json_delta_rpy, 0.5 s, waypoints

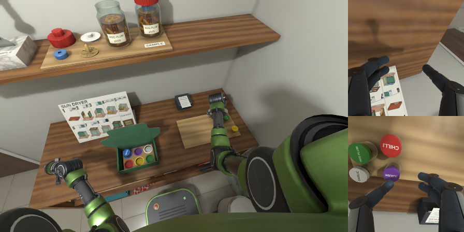R 592 -444 116, 14 4 -99, -23 97 1, 48, tips 0 -33 145, 12 32 146, -12 32 146. L 462 542 139, 45 35 -82, -2 92 38, 66, tips 0 42 145, 12 -41 147, -12 -41 147. Base. Camera 103 -18 939, 54 -14 -83, -25 -97 0

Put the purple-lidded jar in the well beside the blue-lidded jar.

{"right": {"position": {"x": 17.7, "y": -39.6, "z": 0.8}, "rotation": {"roll": -0.5, "pitch": 0.1, "yaw": -1.8}, "thumb": {"thumb_x": 0.0, "thumb_y": -0.2, "thumb_z": 0.0}, "index": {"index_x": 0.0, "index_y": -0.4, "index_z": 0.0}, "middle": {"middle_x": 0.0, "middle_y": -0.6, "middle_z": 0.0}}, "left": {"position": {"x": -0.1, "y": -0.1, "z": 0.1}, "thumb": {"thumb_x": 0.0, "thumb_y": -0.4, "thumb_z": -0.1}, "index": {"index_x": 0.0, "index_y": -0.1, "index_z": -0.1}, "middle": {"middle_x": 0.0, "middle_y": -0.1, "middle_z": -0.1}}}
